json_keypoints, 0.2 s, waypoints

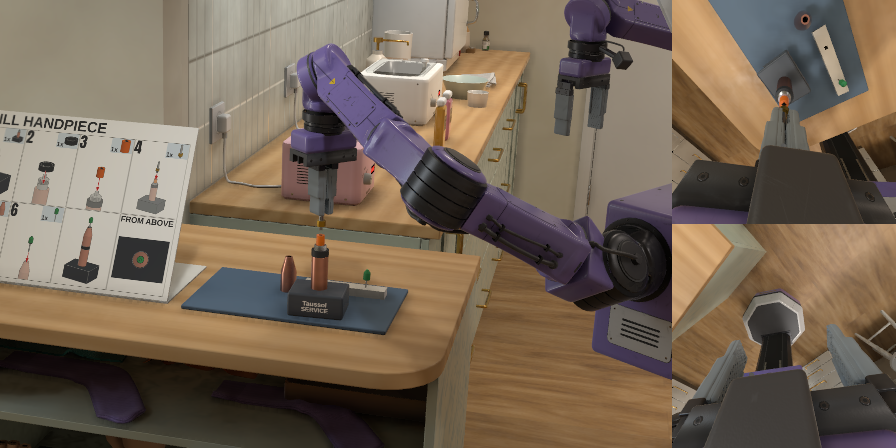R 397 -149 266, 0 0 -100, 0 -100 0, 94. L 490 403 185, 0 0 -100, -14 -99 0, 6. Base. Camera -739 1568 676, 68 -67 -29, -69 -72 4
{"right": {"points": [396.9, -148.8, 385.9, 396.9, -91.8, 265.9, 396.9, -205.8, 265.8]}, "left": {"points": [489.8, 403.1, 305.2, 488.1, 390.4, 185.2, 491.7, 416.0, 185.2]}, "base": [0.0, 0.0, 0.000]}

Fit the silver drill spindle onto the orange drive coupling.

{"right": {"points": [396.9, -149.0, 385.8, 397.0, -92.0, 265.8, 396.9, -206.0, 265.8]}, "left": {"points": [490.1, 403.2, 299.0, 488.7, 393.4, 179.0, 491.4, 413.2, 179.1]}, "base": [0.1, 0.0, 0.000]}
